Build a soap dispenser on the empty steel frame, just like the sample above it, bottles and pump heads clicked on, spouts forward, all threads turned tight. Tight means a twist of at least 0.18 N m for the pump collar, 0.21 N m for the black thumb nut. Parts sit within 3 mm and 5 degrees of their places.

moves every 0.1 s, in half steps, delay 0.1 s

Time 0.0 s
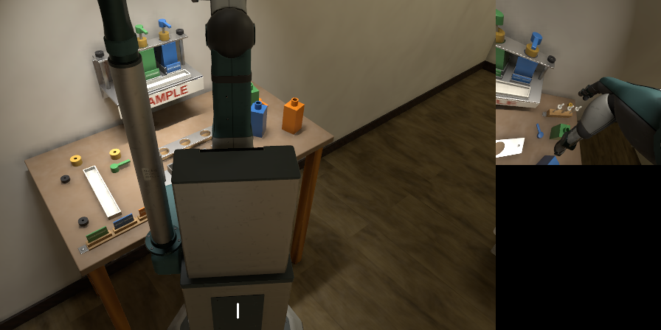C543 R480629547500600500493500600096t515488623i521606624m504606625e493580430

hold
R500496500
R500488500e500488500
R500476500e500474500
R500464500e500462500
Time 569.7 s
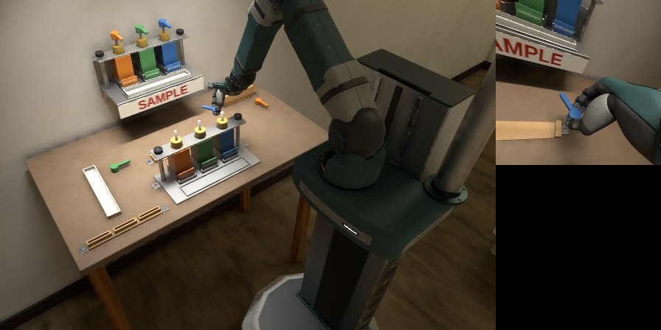C543 R475691529470595495482500598019t515528624i521563625m504562625e524568463

R465440423500486500500
R467438422498486501500
R472440423497486499500
R475444428499486498500
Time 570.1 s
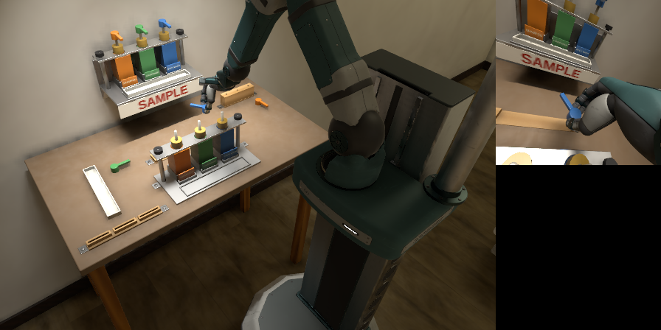C543 R468678513470595492472499596019t515528624i521563625m504562625e525557450

R479456442500490500500
R485468458498492501500
R490488473
R495504484
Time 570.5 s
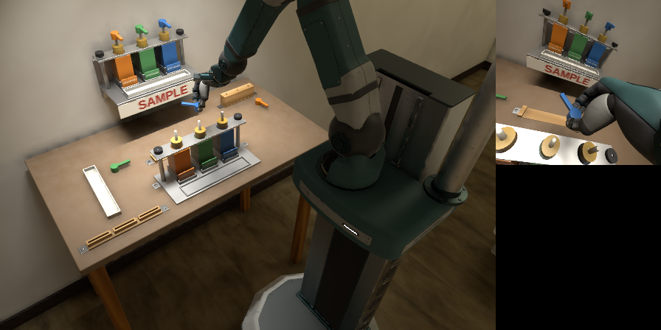C543 R464668501471595490465499594019t515528624i521563625m504562625e529550440

R496506493
hold
hold
hold
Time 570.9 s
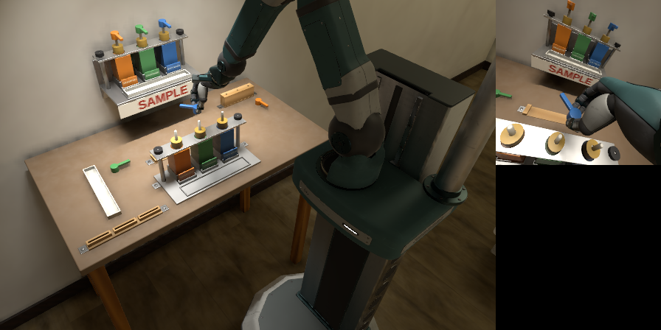C543 R463669499471595489464500593019t515528624i521563625m504562625e529550440

B496500500
B485500500
B469500501
B456500505
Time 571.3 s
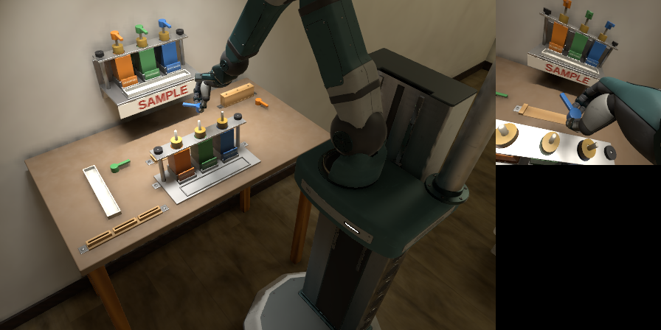C543 R467669502472595489465500594019t515528624i521563625m504562625e531550442

B448499506
B446499505
B450499503
R499500498 B460499502
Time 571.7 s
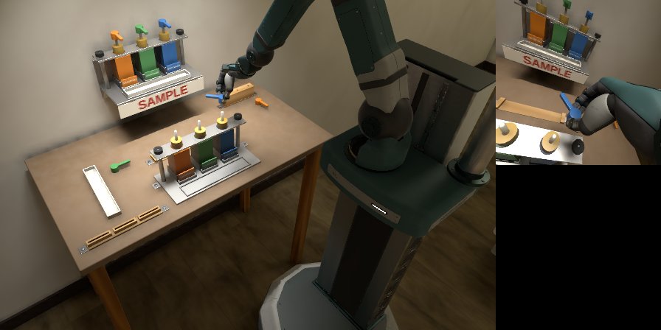C543 R485669515471595489465500594019t515528624i521563625m504562625e547550454

B474499501
B489499500
hold
hold
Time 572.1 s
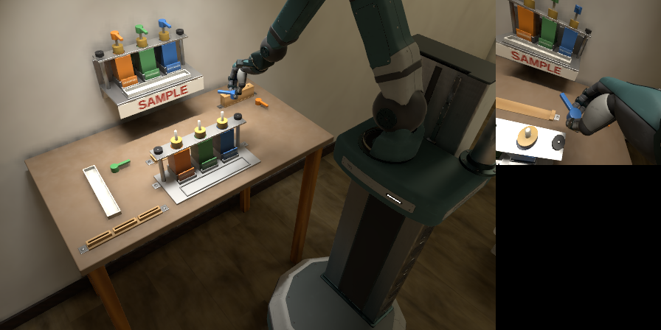C543 R492669520471595489464500593019t515528624i521563625m504562625e557550461

hold
hold
hold
hold
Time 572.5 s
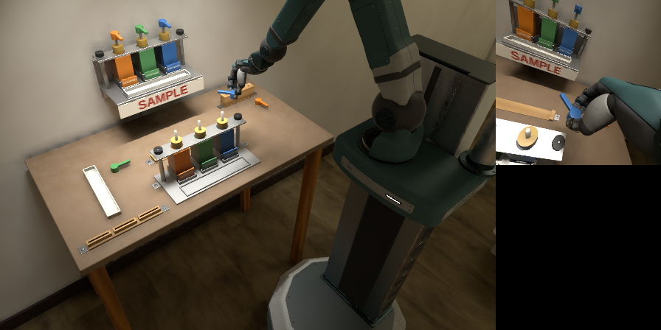C543 R492669520471595489464500593019t515528624i521563625m504562625e557550461

hold
R498500497500498500500 B500500500
R488500477503492501500
R475500454506484501500
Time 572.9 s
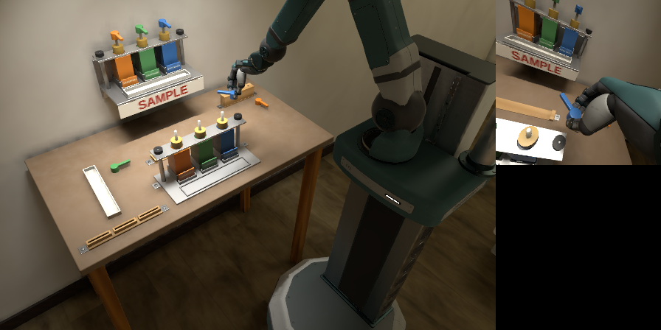C543 R491669519471595489463500593019t515528624i521563625m504562625e557550461

R467498438507480500500
R468500435507478500500
R474500445507482500500
R480500458504486500500
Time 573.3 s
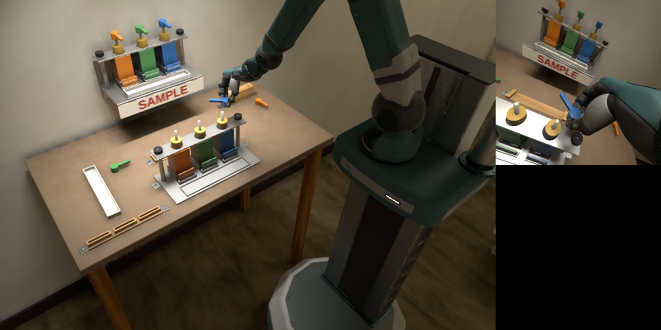C543 R485669507473596490450495586019t515528624i521563625m504562625e555549457

R486502471503492501500
R491504482501496502500
hold
R498502497
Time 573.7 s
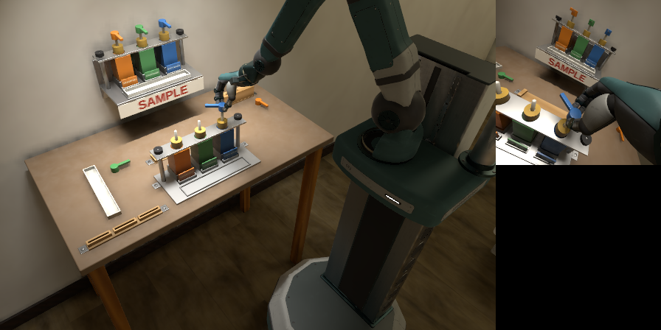C543 R483669502473596491446493584019t515528624i521563625m504562625e554548455

hold
hold
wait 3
R498508501502498499500
R498514501
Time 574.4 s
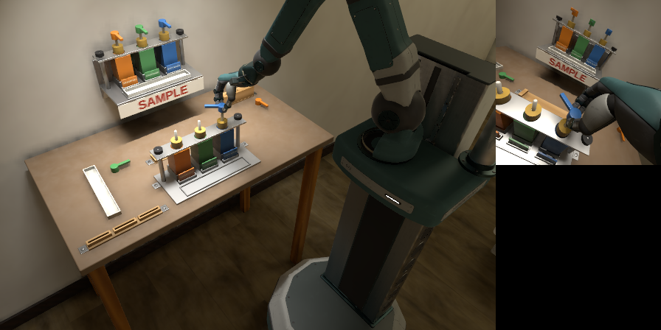C543 R483669502473596491445493583019t515528624i521563625m504562625e554548455

R500514500
R500510500
R500508500
hold
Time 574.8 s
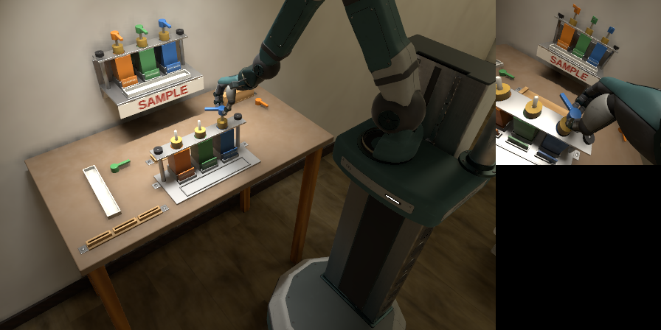C543 R483672502473596491445493583019t515528624i521562625m504562625e552550456

hold
hold
Rt500505499i500497499m500498499
R498502501t500499500i500499500m500499500
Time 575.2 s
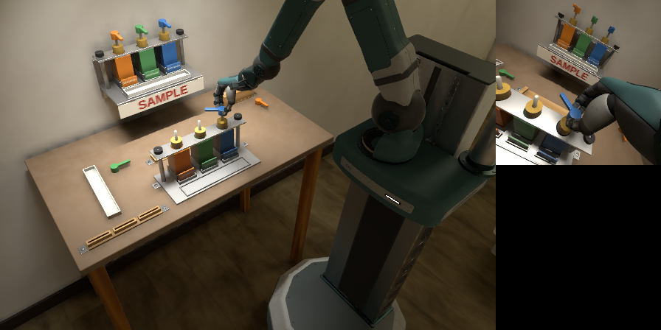C543 R483672502473596491445493583019t515528624i521562625m504562625e552550457

Rt500498500i500502500m500502500
R500498500t500496500i500505500m500504500
R500486500t500491500i500511500m500513500
R500474500t500493500m500511500
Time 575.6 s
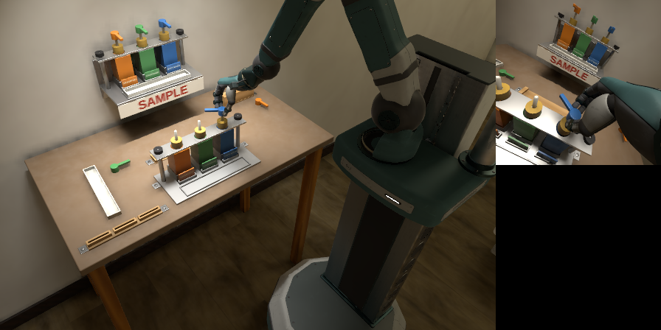C543 R483672502473596491445493583026t515524624i521566625m504565625e552550457

R500474500t500496500
R502484499
R500492500
hold
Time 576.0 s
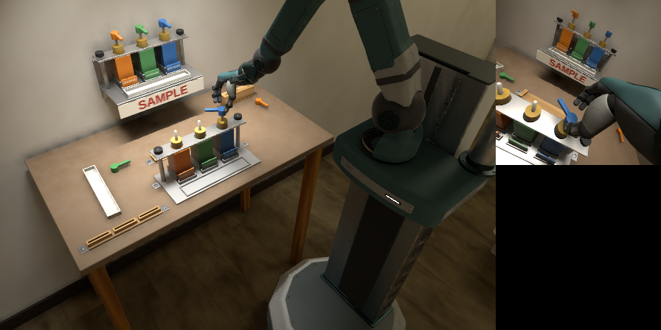C543 R483668502473596491445493583040t515519624i521574625m504575625e555548454

hold
hold
R500498500
hold
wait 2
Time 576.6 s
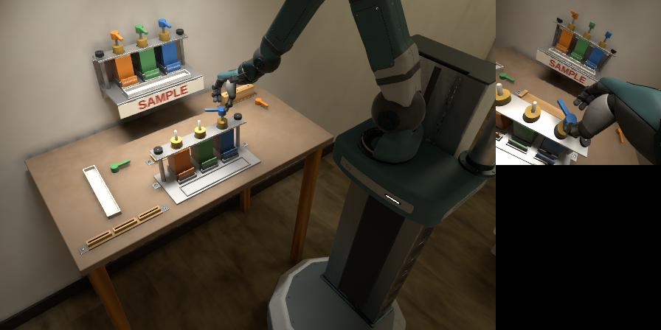C543 R483667502473596491445493583040t515519624i521574625m504575625e555548454

R497498502502496496500t500506500i500496500m500495500
R492496505504494495500
R490496504503492493500i500496500m500495500
R490498504503492493500t500504500i500496500m500495500
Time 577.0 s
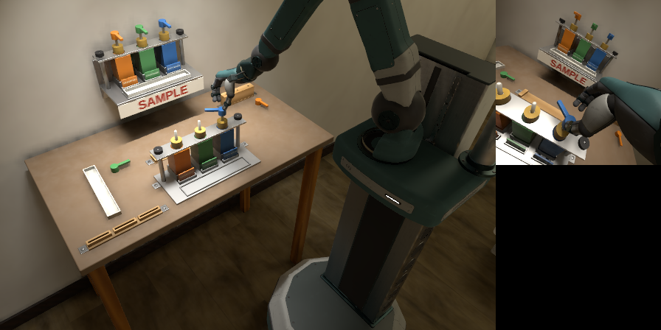C543 R482667503476597492442493581032t515524624i521570625m504570625e555548454

R492500505504494495500t500504500i500496500m500495500
R490500506504494495500t500504500i500496500m500495500
R490500506503492493500t500504500i500496500m500495500
R492500505503492493500t500504500i500496500m500495500
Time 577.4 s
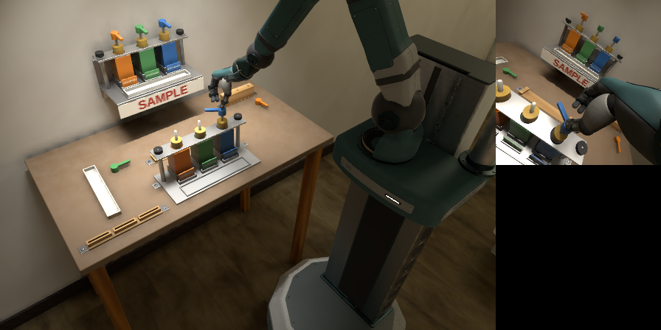C543 R480667504481598493437493578022t515528624i521566625m504565626e554548455

R492500505504494495500t500504500i500496500m500495500
R492498505504494495500t500504500i500496500m500494500
R492498505503492493500t500504500i500496500
R492500505503492493500t499504500i500496500
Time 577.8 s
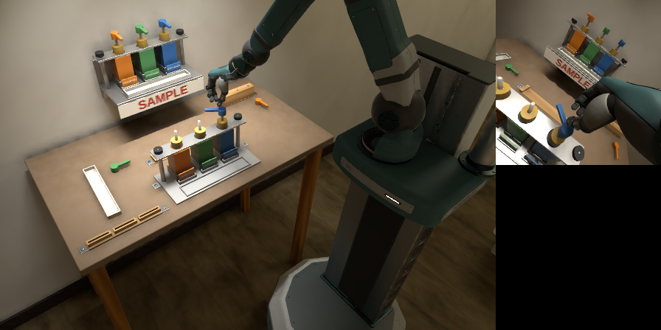C543 R478667505485599494433494574012t516532624i521561625m504558626e553549455

R490500506504494495500t499504500i500496500
R492500505502494496500t500509497i500495498m500496498
R490500504501494494500t500502500i500498500m500500499
R490500504503492493500t501510497i500494498m500497498
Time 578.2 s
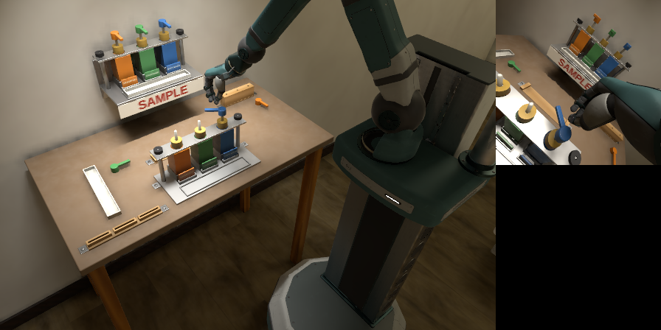C543 R476667507490599495429496570001t515539623i521555624m504555625e551550456

R492500505504492495500t502517493i499489496m500495498
R492498505504492495500t500497501i500502501m500502501
R492500505503492493500m500503502
R490500506503492493500
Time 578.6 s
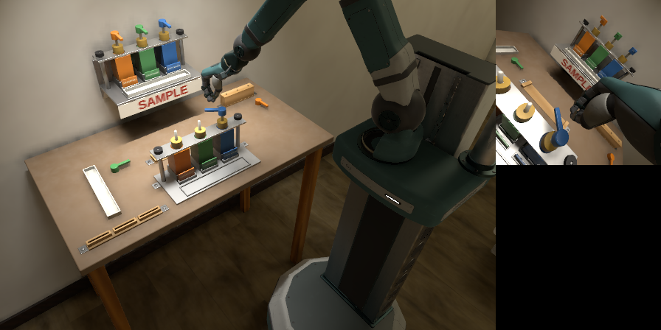C543 R475667508494600497425497566000t515542623i521554625m504554624e550551457

R489500505502494496500i500501500
R490500504502494496500
R493506504502492496500
R492516503502492496500
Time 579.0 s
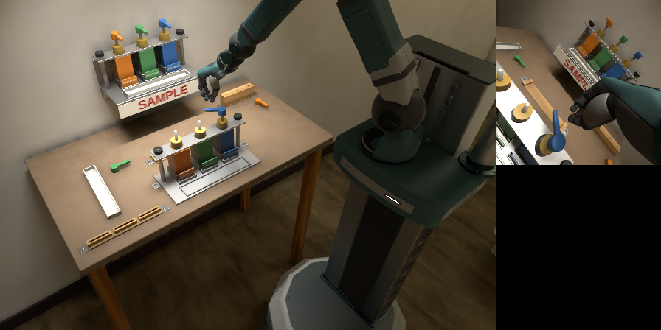C543 R473667509498600499421499562003t515538624i521556625m504556625e549552458

R494524494501494497500
R495528482500496500500
R495518463500494500500
R495506448500490500500
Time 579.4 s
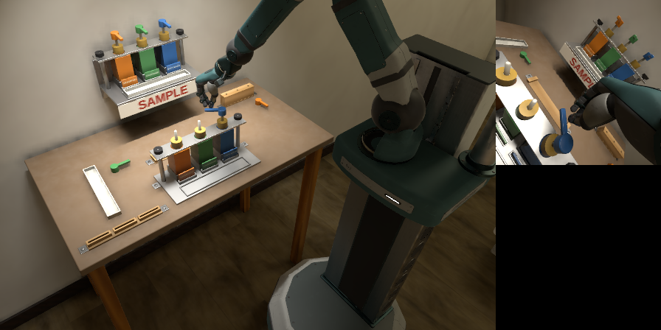C543 R472672507500600500419500558004t515537624i521556625m504556625e546554459

R504500440500490500500
R517500442500492500500
R531500452
R543500463500498500500
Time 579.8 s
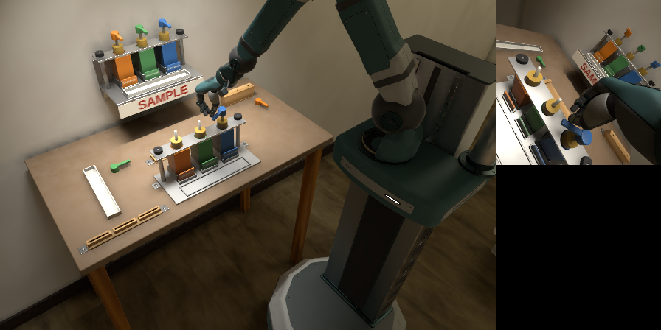C543 R474672495500600500415500553004t515537624i521556625m504556625e547552454

R546498475500500500500
R545500488500504500500
R534500497
R523500502499504498500
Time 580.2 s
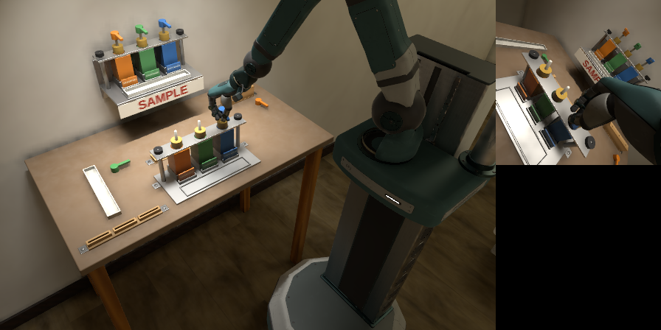C543 R483672490499600500416499554004t515537624i521556625m504556625e552548451

hold
R503498501
R496482498500498500500
R493470500
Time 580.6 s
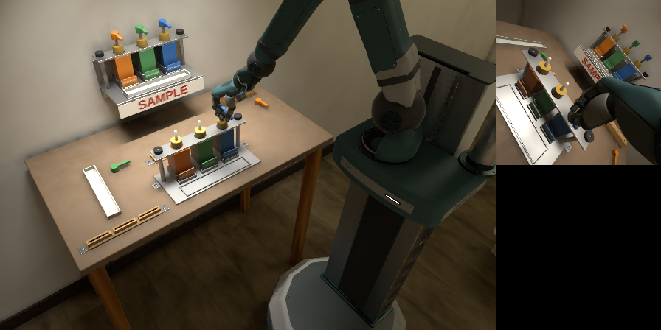C543 R485672491500600500416500555004t515537624i521556625m504556625e554547451

R491474520500502500500
R489486543500506500500
R490498551500508500500
R492504548500508500500
